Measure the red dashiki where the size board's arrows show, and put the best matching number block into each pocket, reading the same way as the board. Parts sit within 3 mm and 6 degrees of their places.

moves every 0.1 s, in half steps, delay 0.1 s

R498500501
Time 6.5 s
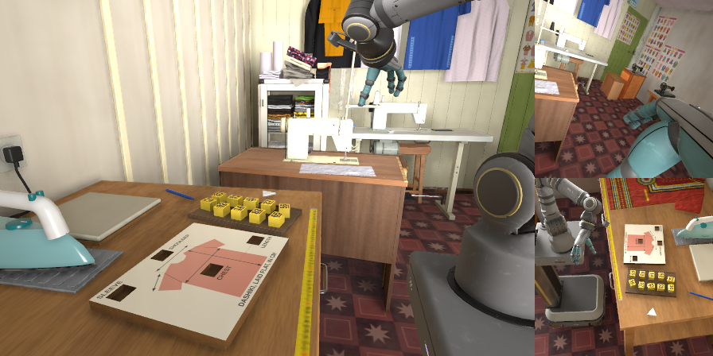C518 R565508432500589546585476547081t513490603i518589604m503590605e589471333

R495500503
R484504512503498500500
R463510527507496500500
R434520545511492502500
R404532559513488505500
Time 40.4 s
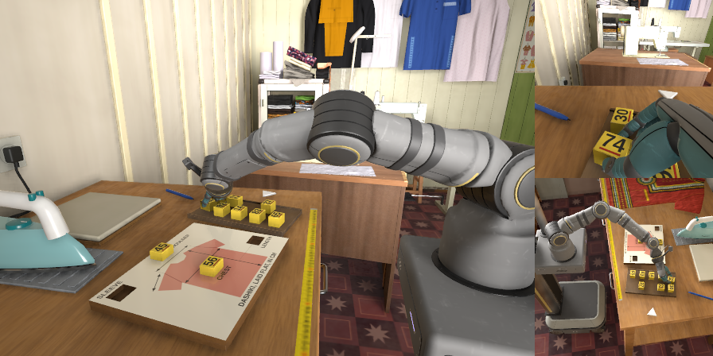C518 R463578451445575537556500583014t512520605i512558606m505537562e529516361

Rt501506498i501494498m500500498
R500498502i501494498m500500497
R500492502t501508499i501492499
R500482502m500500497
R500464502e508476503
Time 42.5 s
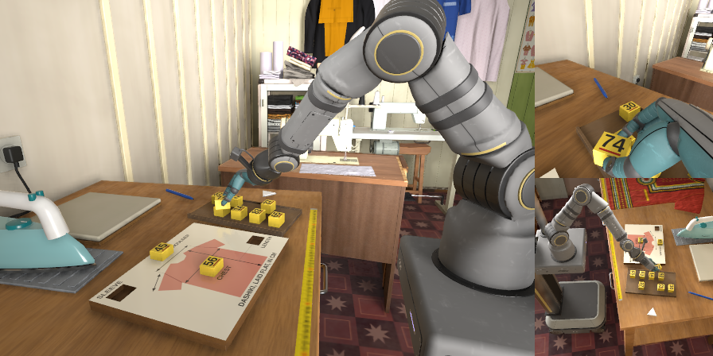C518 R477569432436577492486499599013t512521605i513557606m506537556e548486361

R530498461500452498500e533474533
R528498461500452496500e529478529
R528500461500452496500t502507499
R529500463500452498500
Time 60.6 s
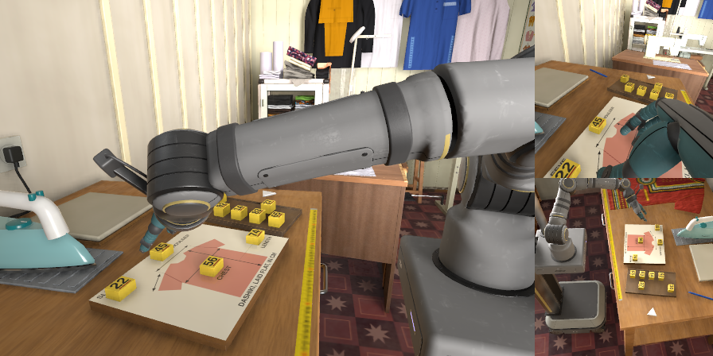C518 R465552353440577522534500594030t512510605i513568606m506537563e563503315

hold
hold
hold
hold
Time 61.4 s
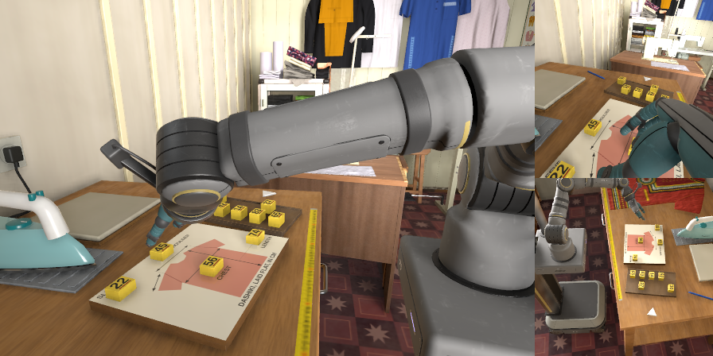C518 R467551353441578522534499594030t512510605i513568606m506537563e564502315

hold
hold
hold
hold
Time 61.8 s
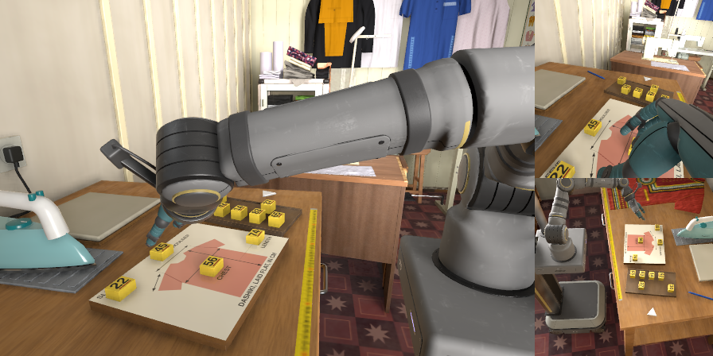C518 R467551353441578522534499594030t512510605i513568606m506537563e564502315

done
